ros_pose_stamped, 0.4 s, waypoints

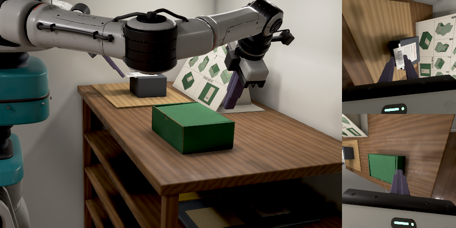R 546 -212 143, 3 54 -84, -5 -84 -54, 0. L 463 455 99, 64 0 -77, 77 -2 64, 30. Base. Camera 22 -1213 430, 34 90 -27, 94 -34 3
right_pose: {position: {x: 0.5457, y: -0.2124, z: 0.1427}, orientation: {x: -0.959, y: 0.026, z: -0.009, w: 0.282}}
right_gripper: {position: 0.0000}
left_pose: {position: {x: 0.4635, y: 0.4553, z: 0.0994}, orientation: {x: 0.672, y: 0.659, z: 0.242, w: 0.236}}
left_gripper: {position: 0.0299}
base: {forward: 0.0000, left: 0.0000, turn_left: 0.000}

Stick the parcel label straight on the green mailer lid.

right_pose: {position: {x: 0.5457, y: -0.2124, z: 0.1426}, orientation: {x: -0.959, y: 0.026, z: -0.009, w: 0.283}}
left_pose: {position: {x: 0.4735, y: 0.4555, z: 0.0926}, orientation: {x: 0.672, y: 0.659, z: 0.243, w: 0.236}}
